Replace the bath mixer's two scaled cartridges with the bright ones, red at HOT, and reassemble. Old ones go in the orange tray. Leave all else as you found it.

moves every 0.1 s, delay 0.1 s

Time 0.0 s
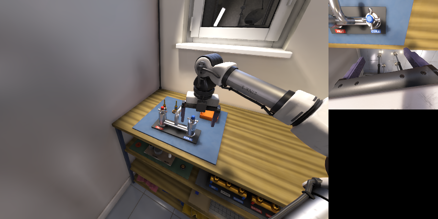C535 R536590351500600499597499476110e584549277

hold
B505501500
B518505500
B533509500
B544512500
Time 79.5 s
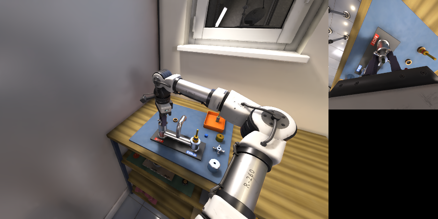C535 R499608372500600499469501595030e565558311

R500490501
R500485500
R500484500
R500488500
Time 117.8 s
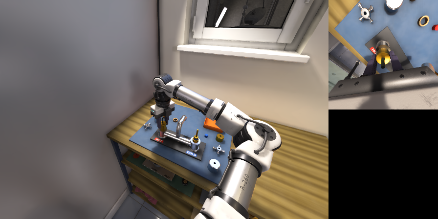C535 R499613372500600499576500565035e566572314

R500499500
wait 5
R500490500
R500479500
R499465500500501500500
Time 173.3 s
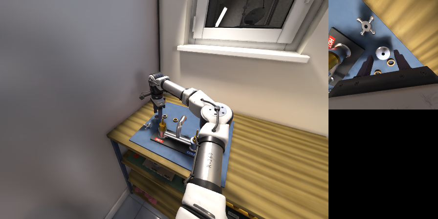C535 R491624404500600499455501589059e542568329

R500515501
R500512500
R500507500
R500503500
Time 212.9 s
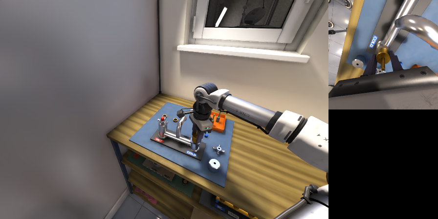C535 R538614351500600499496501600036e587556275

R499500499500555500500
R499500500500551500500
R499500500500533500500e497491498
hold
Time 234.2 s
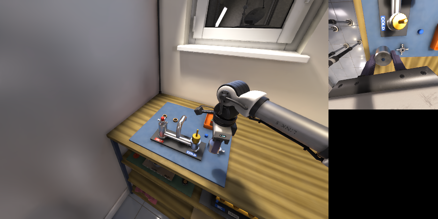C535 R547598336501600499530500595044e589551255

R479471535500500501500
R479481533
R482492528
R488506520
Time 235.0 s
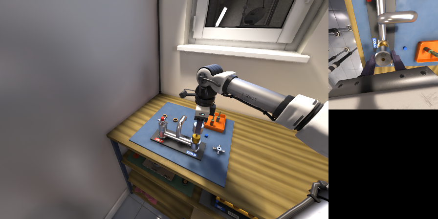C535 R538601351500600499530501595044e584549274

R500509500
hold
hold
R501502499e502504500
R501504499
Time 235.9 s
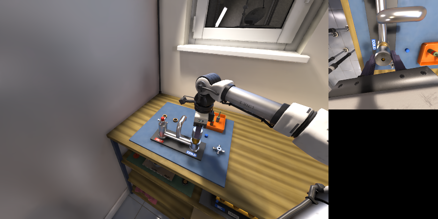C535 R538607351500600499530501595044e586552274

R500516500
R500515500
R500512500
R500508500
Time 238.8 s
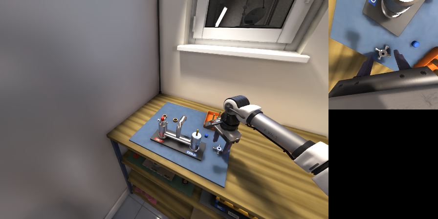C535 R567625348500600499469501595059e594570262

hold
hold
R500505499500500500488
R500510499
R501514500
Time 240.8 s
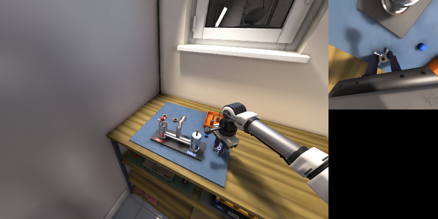C535 R567632348501600499469501595030e594573262

R499485500
R497472500e498490502
R494459501
R487453502
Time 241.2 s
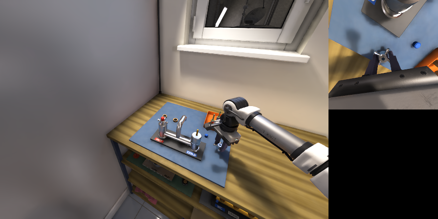C535 R566622348501600499469501595030e593569262

R481451502
R474454503
R468458504
R463463505
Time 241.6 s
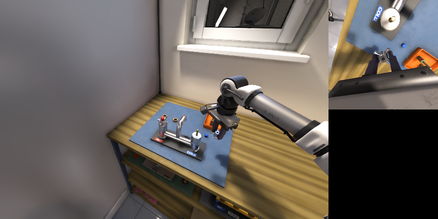C535 R556602349501600499469501595030e590558267

R460468505500500501500
R463478505
R471492504
R481505503
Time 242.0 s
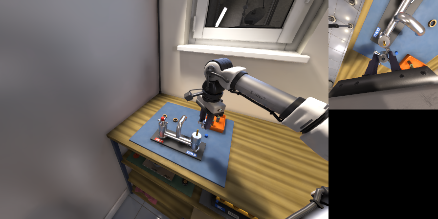C535 R540593351500600499470501595030e585551275

R490514501
R496515500
hold
R501502500
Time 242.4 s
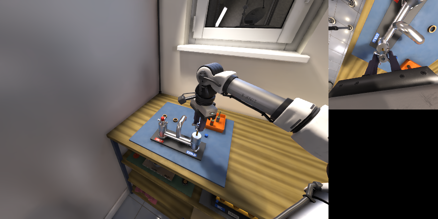C535 R538598351500600499469501595030e585552276

hold
hold
R500502499
R501504499e502505501
R501506499
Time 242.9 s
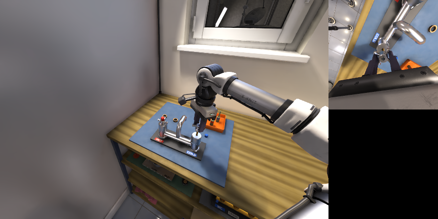C535 R538599351500600499470501595030e586554276

R500508500
R500510500
R500513500
R500515500
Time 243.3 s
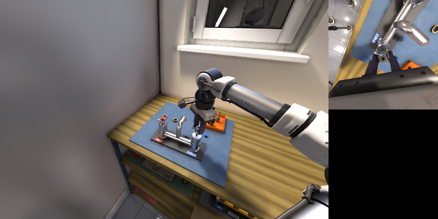C535 R538603351500600500469500595030e586556276

R500517499
R501519499
R501519499
R501517499
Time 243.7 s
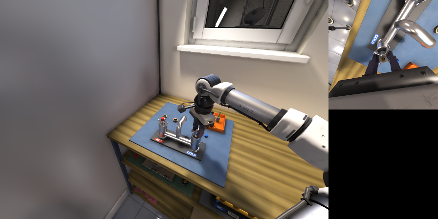C535 R538608351500600500469500595030e587558276

R501514499
hold
R501511499
R501506499
R501502499
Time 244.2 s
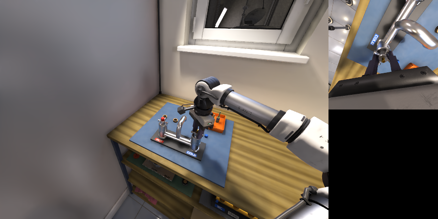C535 R538608351500600500469500595030e587558276

hold
hold
R501502499499500500514
R501501499
hold
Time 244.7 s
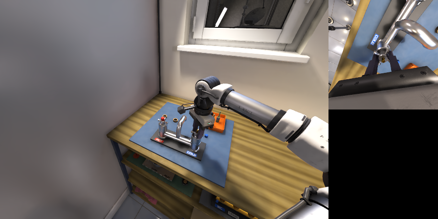C535 R538608351500600500469500595030e587558276

hold
R500500500
hold
R500498500
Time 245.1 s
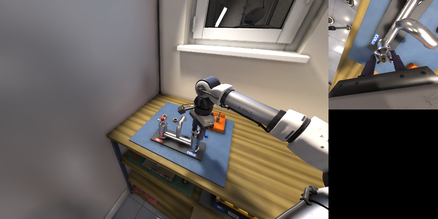C535 R538608351500600499469501595044e587558276

R500490500
R500480500
R500471501
R502469503
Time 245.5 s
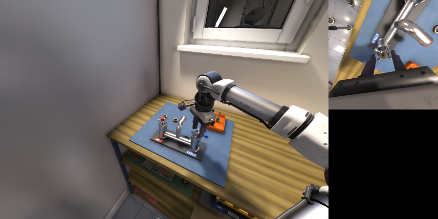C535 R539599351500600499469501595044e586554276

R509480509
R516495515
R525512523e501513510
R529524529
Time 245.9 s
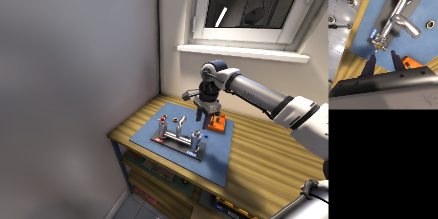C535 R546598359500600499469501595044e585554279

R530534530
R529539527
R524544522
R518546517
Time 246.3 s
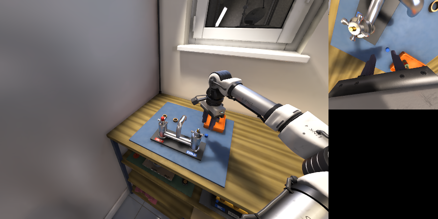C535 R557615369500600498469501595044e585563284

R510539510
R505528505
R502515501
hold
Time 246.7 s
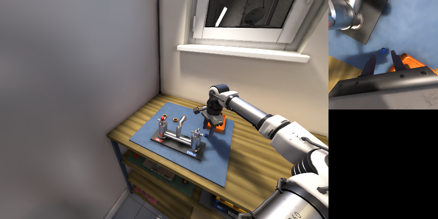C535 R559625371500600499469501595044e586569286

hold
hold
hold
R500504500500500500490
R499509500
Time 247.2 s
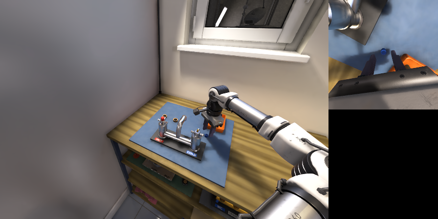C535 R559626371500600499469501595044e586569286

R500514500
R500514501
R500511500
R500508500
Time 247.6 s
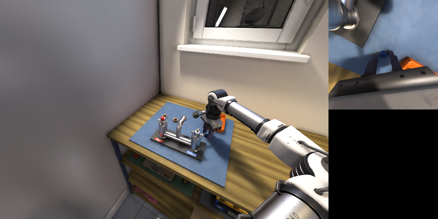C535 R559631371500600499469501595034e587572286

hold
R500502500
hold
R500500500
R500500500500500500466
R500499500
hold
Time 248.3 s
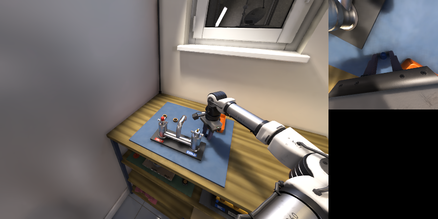C535 R559632371500600499469501595034e587572286

hold
hold
hold
R500499501
R500491500
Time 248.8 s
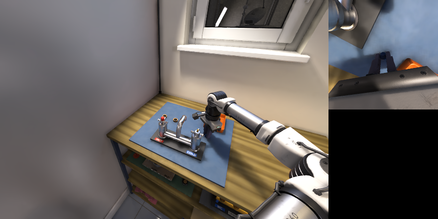C535 R559632371500600499469501595017e587572286

R499480500
R497466497
R494455495
R489451490e497478494
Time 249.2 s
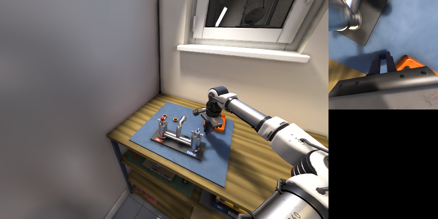C535 R558622371500600499469501595017e586565285

R484453485500500500500e498479492
R478460479
R472466474
R469472471
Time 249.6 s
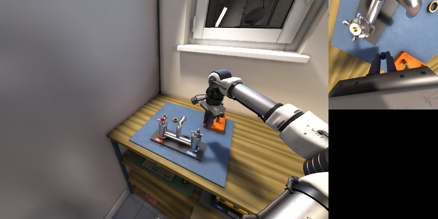C535 R549602362501600500469500595017e585557281

R469477471
R476485476
R483493484
R491504492
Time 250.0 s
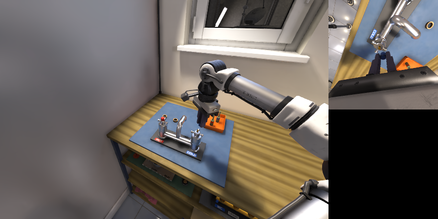C535 R539595352501600499469501595017e585552276

R497512497
R500510500
hold
hold
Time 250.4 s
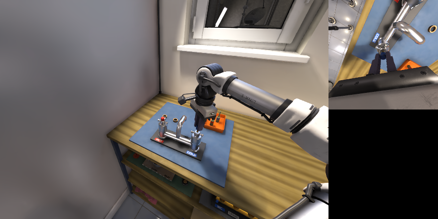C535 R538598351500600499469501595017e585553276

hold
R501502500
R501504499
R501505499
R500505500
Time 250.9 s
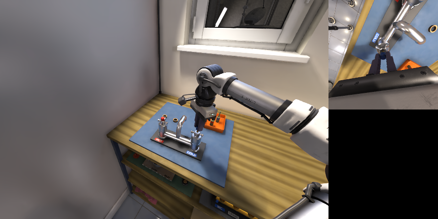C535 R538599351500600499469501595017e586553276

R500507500
R500509500
R500511500
R500511500
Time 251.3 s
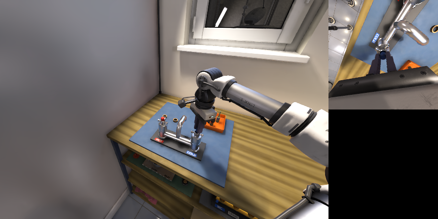C535 R538602351500600499469501595017e586555276

R500512500
R500516500
R501518500
hold
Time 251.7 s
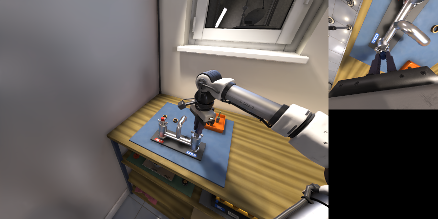C535 R538603352500600500469500595017e586555277

R501519500
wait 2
R500511499
R500504499
R500500499e500502501
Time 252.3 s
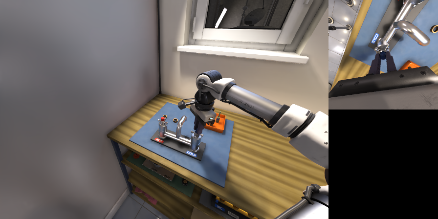C535 R538602351500600500469500595017e586555276

R500498499
hold
hold
R500498500500500500540
R500499499500500500540
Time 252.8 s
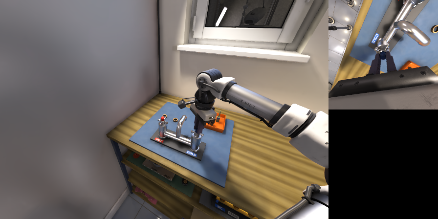C535 R538602351500600500469500595017e586555276

R500499499500500500540
R500499499499500500540
R500500500499500500540
R500501501500500500535
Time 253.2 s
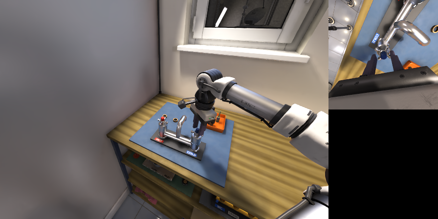C535 R538602351500600499469501595052e586555276

hold
hold
hold
hold
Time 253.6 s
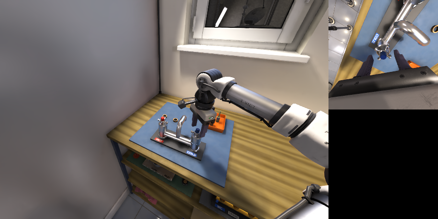C535 R538602351500600500470500595080e586555276

hold
hold
R500496500
R500490500
R500482499
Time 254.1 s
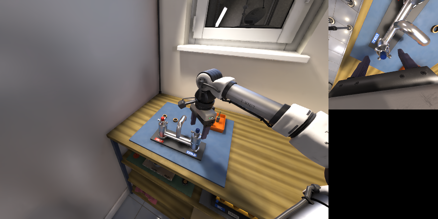C535 R538600351500600500470500595080e586554276

R500473498
R499466496
R498464494
R498469492
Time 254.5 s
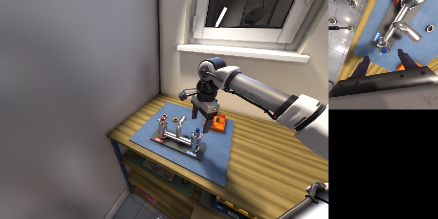C535 R538589350500600500470500595080e584548275

R498478492
R498487494
hold
R500499499
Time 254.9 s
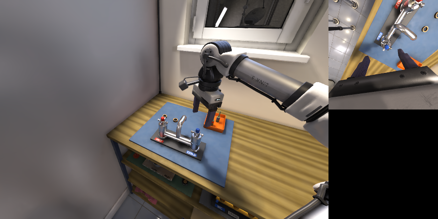C535 R537580347500600500470500595080e583545273

hold
hold
hold
hold
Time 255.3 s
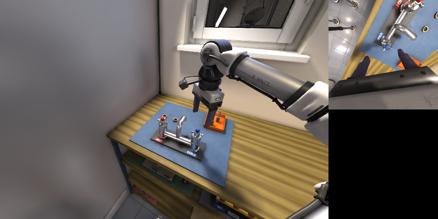C535 R537580347500600500470500595080e583545273

hold
hold
hold
hold
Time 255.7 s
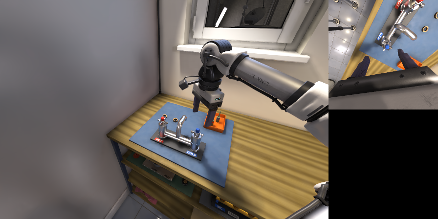C535 R537580347500600500470500595080e583545273

done
